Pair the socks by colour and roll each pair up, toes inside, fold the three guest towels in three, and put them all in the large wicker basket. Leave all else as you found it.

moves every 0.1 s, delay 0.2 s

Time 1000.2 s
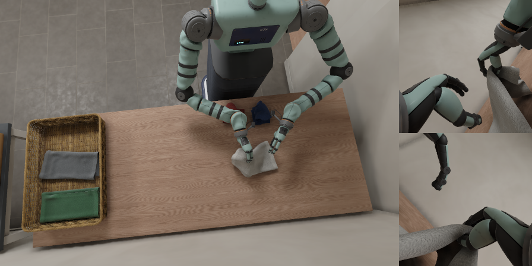C578 R559763276517568429515427433005t513532603i517549605m504549604e480749356 L586761289469570435530572563052t512493604i518428605m503428605e664734377

hold
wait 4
R499494501
R499490501 L500498502499499500500
R500486501 L501498502
R501482500499501500500 L501498502
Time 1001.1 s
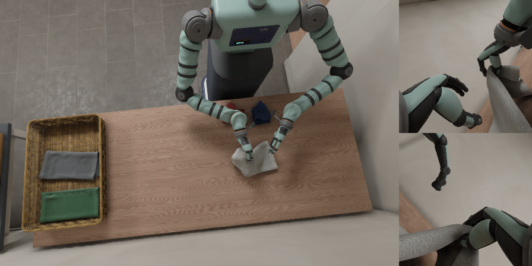C578 R558762276517568429515427433005t513532603i517549605m504549604e480748355 L586761289470570435530572563052t512493604i518428605m503428605e664734378

R500481500 L501497503499499501500
R500482500499501500500 L501497503499498501500
R501482500499501500500e502494494 L501497503
R501481500499502500500e503493493 L501496503499499500500
R501481499e505495494 L501496503499498500500
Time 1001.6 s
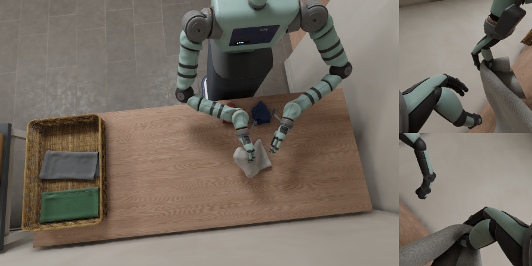C578 R559754275516568428514426434005t513532603i517549605m504549604e481747353 L587760290470568433528573563052t512493604i518428605m503428605e664735379

R501482499500502500500e505497495 L500496502499498500500
R501481500 L500496502499498500500
R501481500499502500500 L500496503
R501482499499503500500 L500496503499498501500
R502482499 L501496502
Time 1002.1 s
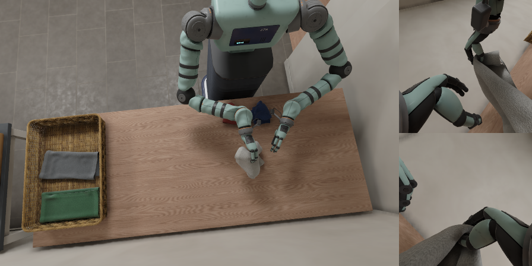C578 R560744274513567427512426434005t513532603i517549605m504549604e483745351 L588759291473567431525574562052t512493604i518428605m503428605e665736380

R502481499500502500500 L501496502499498500500
R502481499500503500500 L500495502499497500500
R502481499500504500500 L500494502499497500500
R502481499500504500500e511493493 L500493502499498500500
R503480498499504500500 L499493503499497500500
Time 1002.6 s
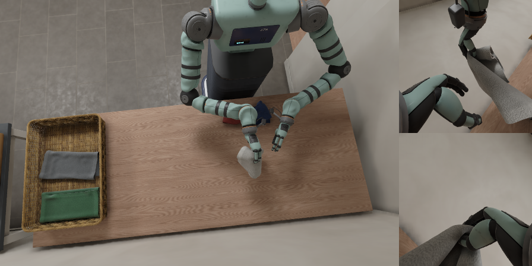C578 R561735273509567426508426433005t513532603i517549605m504549604e489743349 L589757292475566429522575562052t512493604i518428605m503428605e664737381

R503481498499504500500 L500493502499497500500t500501500i500499500m500499500
R503481498500505500500 L500492502499497500500
R503482498500505500500 L499492502499497500500
R504482498500505500500 L499493502499497501500e499500497
R504482498500505500500 L500493502499497500500e499499497
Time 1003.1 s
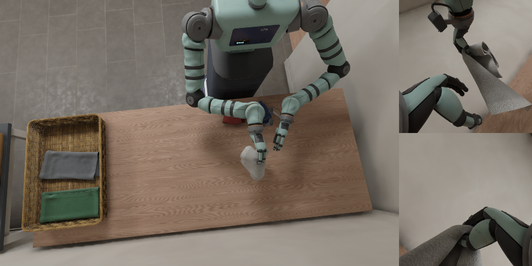C578 R563725272503567426503426433005t513532603i517549605m504549604e497740346 L589754292479565427519576562053t512494604i518428605m503428605e663738382

R503483498500505500500 L499493502500497500500
R503484499499505500500 L499493502500497500500
R503484499499504500500 L499494502
R504484498500504500500 L499493502499498500500
R504485498500504500500 L499493501500497500500
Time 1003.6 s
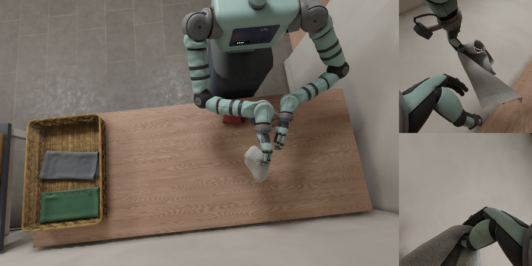C578 R565716270496567426497426433005t512532603i518549605m504549604e505736344 L589751293483564426515576563053t512494604i518428605m503428605e663738381

R504486498499504500500e511489495 L499494501500497500500
R504486498499504500500e511488495 L498495502
R503487498500504500500 L498495502500498500500
R504487499500504499500 L499495502500498500500
R504488499500504499500 L499495502500498500500
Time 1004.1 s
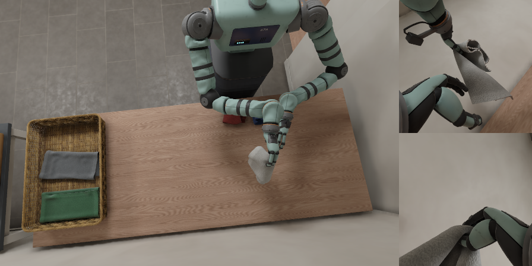C578 R568709268490567426492425434005t512532603i518549605m504549605e513731342 L589749293485564425512577563053t512494604i518428605m503428605e662739381

R503490499500504500500 L499495501
R502493500 L499496501500499500500
R500496501
hold
R498498501
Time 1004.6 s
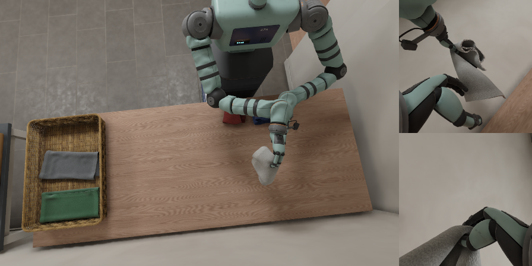C578 R570705267486567427488426434005t512532603i518549605m504549605e518728341 L589747293487564425510577564053t512494604i518428605m503428605e661740380

hold
hold
hold
hold
R498498502
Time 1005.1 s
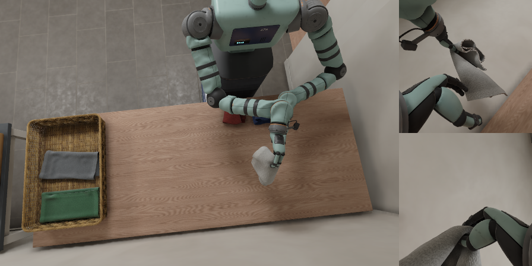C578 R570705267486567427488426434005t512532603i518549605m504549605e518728341 L589747293487564424510577564053t512494604i518428605m503428605e661740380

hold
R498498501
hold
hold
hold
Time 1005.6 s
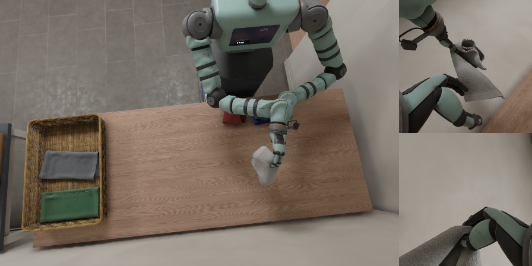C578 R569705267486567427488426434005t512532603i518549605m504549605e518728341 L589747293487564424510577564053t512494604i518428605m503428605e661740380

hold
hold
hold
hold
hold
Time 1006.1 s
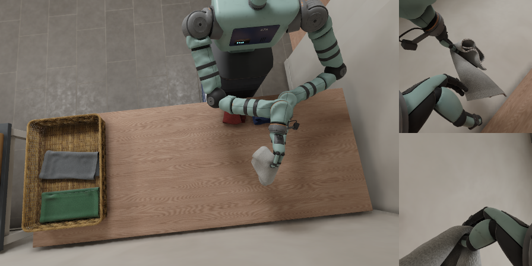C578 R569705267486567427488426434005t512532603i518549605m504549605e518728341 L589747293487564424510577564053t512494604i518428605m503428605e661740380

hold
hold
hold
hold
hold
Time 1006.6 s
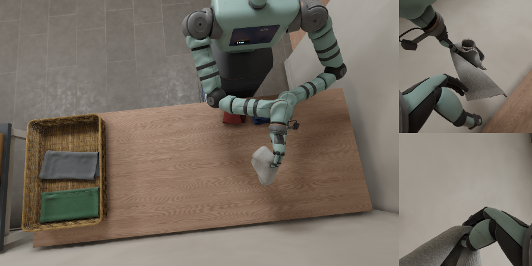C578 R569705267486567427488426434005t512532603i518549605m504549605e518728341 L589747293487564424510577564053t512494604i518428605m503428605e661740380

hold
hold
hold
hold
hold
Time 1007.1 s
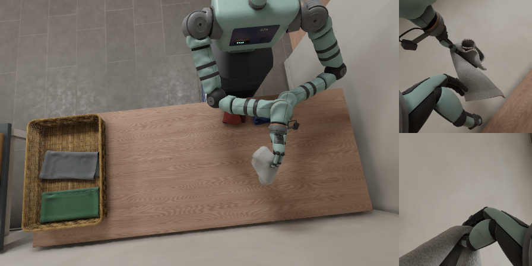C578 R569705267486567427488426434005t512532603i518549605m504549605e518728341 L589747293487564424510577564053t512494604i518428605m503428605e661740380

hold
hold
hold
hold
hold
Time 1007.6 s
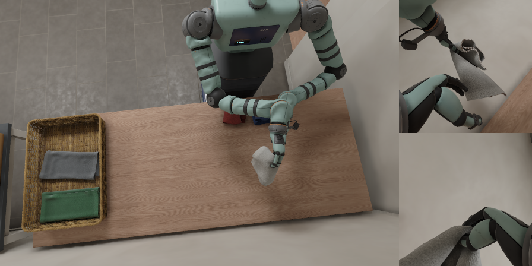C578 R569705267486567427488426434005t512532603i518549605m504549605e518728341 L589747293487564424510577564053t512494604i518428605m503428605e661740380

hold
hold
hold
hold
hold
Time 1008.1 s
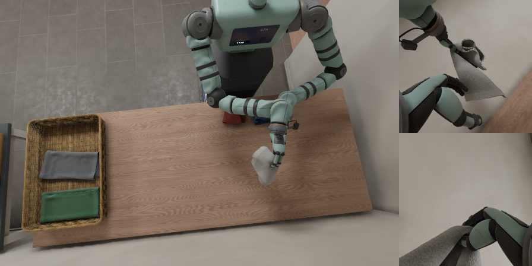C578 R569705267486567427488426434005t512532603i518549605m504549605e518728341 L589747293487564424510577564053t512494604i518428605m503428605e661740380

hold
hold
hold
hold
hold
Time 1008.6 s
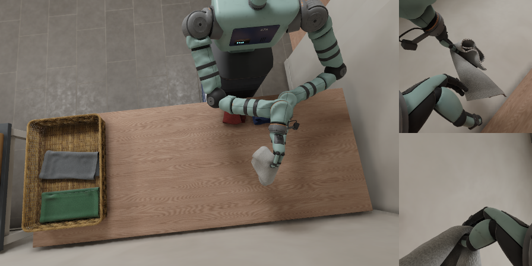C578 R569705267486567427488426434005t512532603i518549605m504549605e518728341 L589747293487564424510577564053t512494604i518428605m503428605e661740380

hold
hold
hold
hold
hold
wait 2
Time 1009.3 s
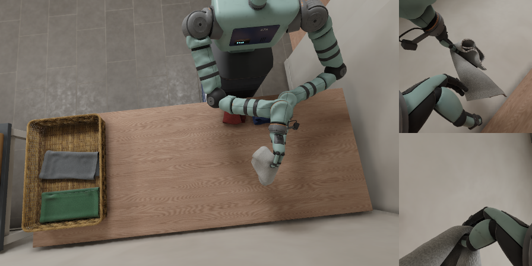C578 R569705267486567427488426434005t512532603i518549605m504549605e518728341 L589747293487564424510577564053t512494604i518428605m503428605e661740380

L499497500500499502500t500501500i500499500m500499500
L499495499500499505500t500502500i500498500m500498500
L499493498501498509500
L500492498502498511500t500502500i500498500m500498500
L500491497502498512500
L500491497502498512500t500502500i500498500m500498500e496503499
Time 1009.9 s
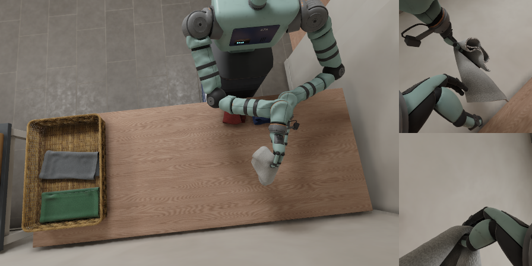C578 R569705267486567427488426434005t512532603i518549605m504549605e518728341 L589745292481564425499576565057t512495604i518426605m503426605e659742381

L500492497502497512500e496503499
L499492497502497512500t500502500i500498500m500498500
L499492498502498512500
L500491498502498512500t500502500i500498500m500498500
L500491497501497512500
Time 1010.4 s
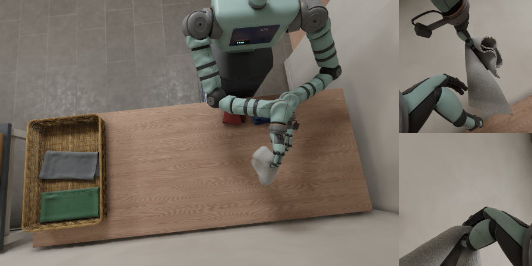C578 R569705267486567427488426434005t512532603i518549605m504549605e518728341 L589741290470561427478570568061t512497605i518423605m503423605e657744381

L500491497501497512500t501502500i500498500m500498500
L499492497502498512500
L499492497502498512500t500502500m500498500e494504498
L500492498502497512500t500502500m500499500e494504498
L500492498502497512500t500502500i500498500m500498500
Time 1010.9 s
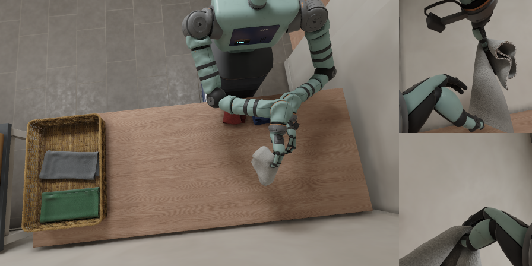C578 R569705267486567427488426434005t512532603i518549605m504549605e518728341 L589737288459555427460560569066t513499605i518421605m503421605e653748382

L499492497502498512500m500499500
L500491497502498512500t500502500m500498500
L500491498502497512500
L499492497501497512500t500502500i500498500m500498500
L499492497501498512500e491504498
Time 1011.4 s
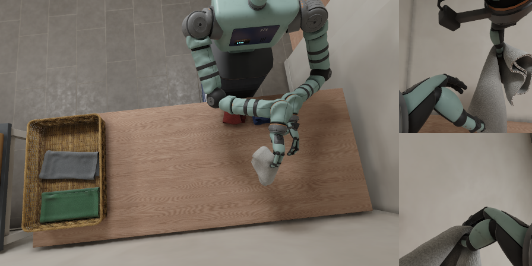C578 R569705267486567427488426434005t512532603i518549605m504549605e518728341 L590733286450548427443546569071t513502604i518420605m503419605e648751382

L499492498502498512500t500501500m500498500e492502498
L500492498502497512500t500501500i499499500e490503498
L500492498502497512500t500501500
L499494498501498510500
L499495499501499507500
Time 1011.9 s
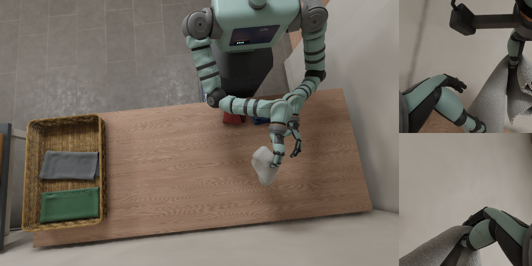C578 R569705267486567427488426434005t512532603i518549605m504549605e518728341 L590729284444537426431528567075t513504604i518417605m503417605e643753381

L499496500
hold
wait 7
L498498501
L496499499t500501500i500499500m500499500
L495501497
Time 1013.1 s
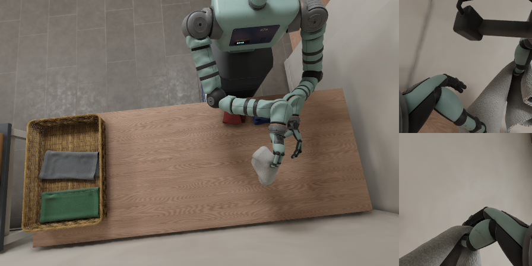C578 R569705267486567427488426434005t512532603i518549605m504549605e518728341 L590728283442535426429523566075t513505604i517417605m503417605e641754381

L493502494i500499500
L491503491t500501500i500499500m500499500
L491503491m500499500
L491503492500500501500
L492502493
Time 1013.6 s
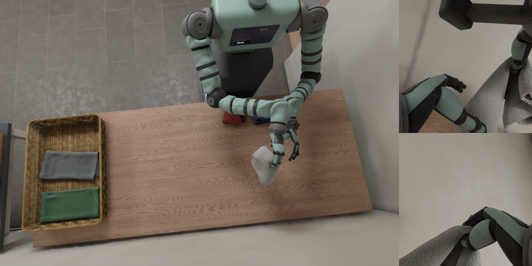C578 R569705267486567427488426434005t512532603i518549605m504549605e518728341 L586730279442534426429523566078t512506604i517415605m503416605e637754378

L493502493
L493502493
L493502494
L493502494e496496493
L493501494t500499500i500502500e497496493
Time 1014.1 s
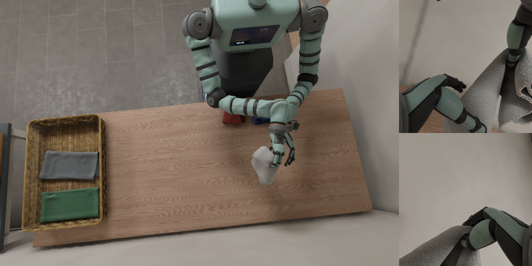C578 R569705267486567427488426434005t512532603i518549605m504549605e518728341 L583732275442534426429523567079t512507604i517415605m503415605e633753375

L494501494i500501500m500501500
L495502495m501500500
L496500497t500499500m500501500
L497499499
L498499500
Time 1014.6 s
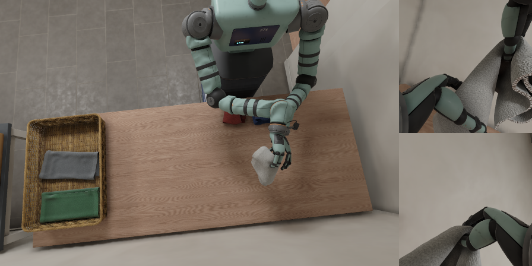C578 R569705267486567427488426434005t512532603i518549605m504549605e518728341 L580734271442534426429523567077t513505604i517416605m504416605e631752373

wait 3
Li500501500
Lt500495501i500504501m500502500
Lt500498500i500503500
Lt500498500i500502500m500501500
L500498501t500493501i500505501m500502500
Lt500501500i501500500m500501500
Lt500494501i500504501m500503500
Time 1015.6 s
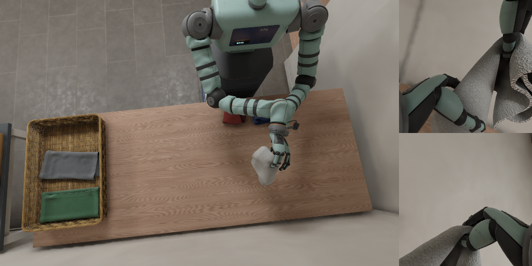C578 R569705267486567427488426434005t512532603i518549605m504549605e518728341 L579734270442534426429523566070t513501605i517420606m503418605e631752373

Lt500502499i500499499m500502500
Lt500498500i500501500
Lt500492500i500504500m500503500
Lt500499500i500501500
Lt500499500i500501500m500501500
Lt500503499m500501500
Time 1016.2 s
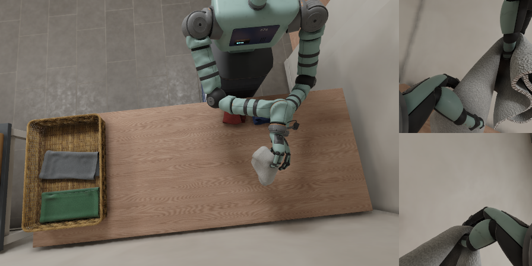C578 R569705267486567427488426434005t512532603i518549605m504549605e518728341 L579734270442534426429523566059t513495605i518424606m503422605e631752373

Lt500498500i500502500m500502500
Lt500502499i500500499
Lt500500499i500499500m500501500
Lt500494500i500503500m500503500
Lt500499500i500502500m500501500
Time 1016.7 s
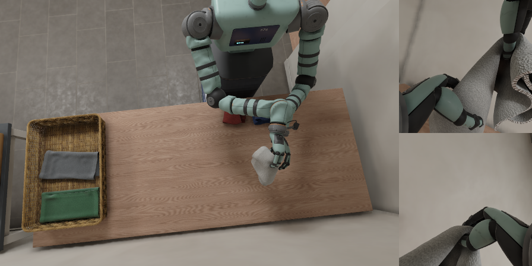C578 R569705267486567427488426434005t512532603i518549605m504549605e518728341 L579734270442534426429523566060t513497605i518424605m503424605e631752373

Lt500493500i500506500m500503500
Lt500499500i500501500
L500498500t500498500i500501500m500501500
Lt500501500m500502500
Li500501500
